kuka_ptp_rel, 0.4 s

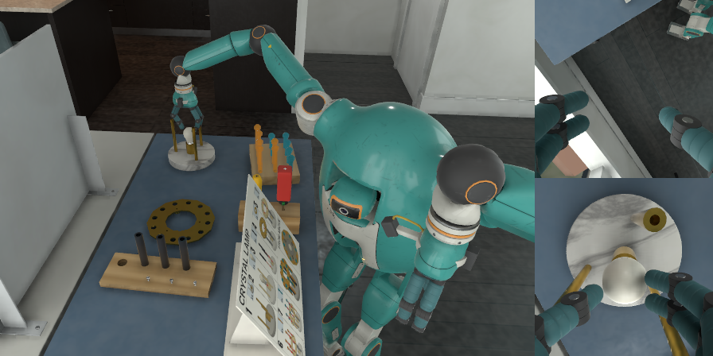R joints 77 125 -100 78 123 -67 -165, 206 -732 142, -1 0 -100, -58 81 0, 35, tips 0 -26 145, 12 26 146, -12 26 146. L joints 127 92 -76 97 -63 115 -125, 399 356 413, 1 0 -100, -96 -28 -1, 60, tips 0 39 145, 12 -38 146, -12 -38 146. Torso joints 457. Base. Camera 829 515 933, -50 -62 -60, -79 62 2

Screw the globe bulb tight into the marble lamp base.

R: PTP_REL {A1 -0.15, A2 -0.41, A3 -0.76, A4 0.00, A5 0.37, A6 0.94, A7 -0.16}
R: GRIP(27.2)
R: SET_thumb({thumb_x 0.0, thumb_y 3.7, thumb_z 0.0})
R: SET_index({index_x 0.0, index_y -3.2, index_z -0.1})
R: SET_middle({middle_x 0.0, middle_y -4.3, middle_z -0.4})
L: GRIP(60.4)
